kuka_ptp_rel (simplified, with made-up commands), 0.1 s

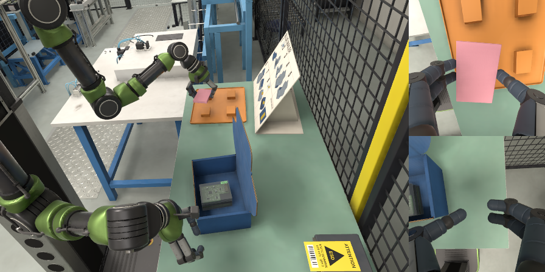R joints 24 -4 120 50 -103 72, 497 -288 132, 50 0 -87, 1 -100 0, 30, tips 0 -24 130, 12 23 131, -12 23 131. L joints 32 5 109 23 -79 131, 499 448 95, 5 17 -98, 96 -28 0, 60, tips 0 38 143, 12 -39 144, -12 -38 144. Torso joints 663. Base. Camera 577 -667 788, -7 77 -64, 100 0 -10

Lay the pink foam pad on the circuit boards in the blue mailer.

R: GRIP(29.9)
L: PTP_REL {A1 -2.73, A2 -1.02, A3 1.51, A4 0.26, A5 -1.00, A6 -0.85}
L: GRIP(45.0)
